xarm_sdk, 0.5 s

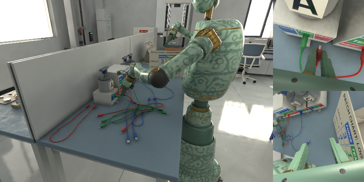R 353 -458 314, 35 55 -75, 26 -83 -49, 50. L 526 224 52, 47 1 -88, 4 -100 1, 12. Base. Camera 122 1119 499, 29 -87 -40, -95 -32 1
right.set_servo_cartesian([352.6, -458.4, 313.7, -146.9, -25.8, 1.3])
right.set_gripper_position(388)
left.set_servo_cartesian([526.1, 224.1, 51.7, 179.5, -27.8, 2.3])
left.set_gripper_position(90)
base.move(0.0, 0.0, 0.0)

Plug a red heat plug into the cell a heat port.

right.set_servo_cartesian([352.8, -458.5, 313.6, -146.9, -25.8, 1.3])
left.set_servo_cartesian([534.6, 223.8, 51.5, 179.9, -27.3, 1.3])
left.set_gripper_position(0)
base.move(0.1, 0.0, 0.0)
